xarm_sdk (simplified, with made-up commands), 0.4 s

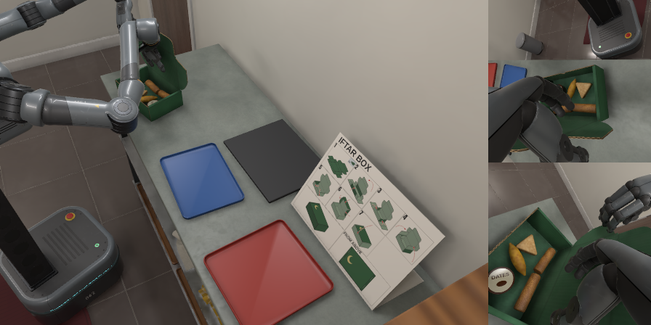R 630 -135 190, 27 -18 -94, 18 97 -14, 61, tips 17 8 124, 27 85 125, 6 86 125, -16 85 121. L 675 65 235, 46 -2 -89, 75 55 37, 60, tips 16 -8 123, 27 -84 125, 6 -85 124, -16 -85 121. Base. Camera -158 -1345 1128, 50 47 -73, 69 -73 0
right.set_servo_cartesian([630.5, -134.8, 189.9, -171.6, 17.4, 172.2])
right.set_gripper_position(537)
right.move_thumb(16.7, 8.2, 123.5)
right.move_index(27.0, 85.0, 125.1)
right.move_middle(5.6, 85.5, 124.6)
right.move_ring(-16.0, 85.4, 121.4)
left.set_servo_cartesian([675.4, 64.7, 234.8, 157.3, 15.6, 120.0])
left.set_gripper_position(530)
left.move_thumb(16.5, -8.2, 123.4)
left.move_index(27.0, -84.5, 124.8)
left.move_middle(5.6, -84.7, 124.5)
left.move_ring(-16.0, -85.2, 120.7)
base.move(0.0, 0.0, 0.0)

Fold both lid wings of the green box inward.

right.set_servo_cartesian([638.2, -159.4, 202.6, -167.3, 18.0, 190.0])
right.set_gripper_position(538)
right.move_thumb(16.6, 8.2, 123.5)
right.move_index(27.1, 85.2, 125.1)
right.move_middle(5.6, 86.1, 124.6)
right.move_ring(-15.9, 84.8, 121.4)
left.set_servo_cartesian([675.4, 65.0, 234.7, 157.3, 15.6, 120.1])
left.set_gripper_position(532)
left.move_thumb(16.6, -8.2, 123.4)
left.move_index(27.0, -84.7, 124.8)
left.move_middle(5.6, -84.6, 124.4)
left.move_ring(-16.0, -85.6, 120.7)
